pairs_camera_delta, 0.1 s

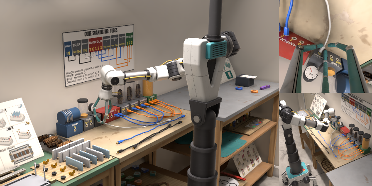R -214 158 2213, -16 91 39, -63 21 -75, 19, tips 0 -16 199, 13 8 199, -15 8 200. Base. Camera 1634, 0 -96 -26

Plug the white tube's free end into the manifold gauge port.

position x=+20 y=-25 z=-6 rotation rx=-0.3 ry=+4.1 rz=+0.5 grip=+1 thumb thumb_x=+0 thumb_y=+0 thumb_z=+1 index index_x=+0 index_y=+0 index_z=+0 middle middle_x=-1 middle_y=+0 middle_z=+0 | base forward=+0 left=+0 turn_left=+0.0
